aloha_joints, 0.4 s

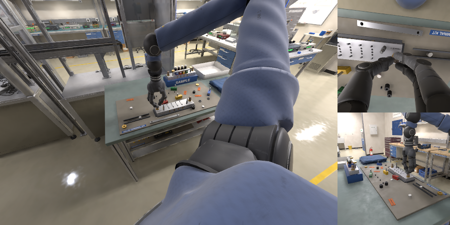R joints -30 121 22 127 -65 14 78, 561 -463 88, 0 0 -100, 40 92 0, 0, tips 0 -11 176, 15 8 177, -15 15 178. Torso joints 596. Base. Head -48 44. Camera 109 -69 586, 48 -53 -70, -74 -67 0
[-0.525, 2.108, 0.391, 2.222, -1.135, 0.241, 1.360, 0.00, 0.000, -0.011, 0.176, 0.015, 0.008, 0.177, -0.015, 0.015, 0.178, 0.596, 0.000, 0.000, 0.000, -0.839, 0.766]

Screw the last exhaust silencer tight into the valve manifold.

[-0.544, 2.086, 0.430, 2.226, -1.165, 0.237, 2.146, 0.00, 0.000, -0.001, 0.173, 0.015, 0.004, 0.175, -0.015, 0.007, 0.175, 0.596, 0.000, 0.000, 0.000, -0.838, 0.766]
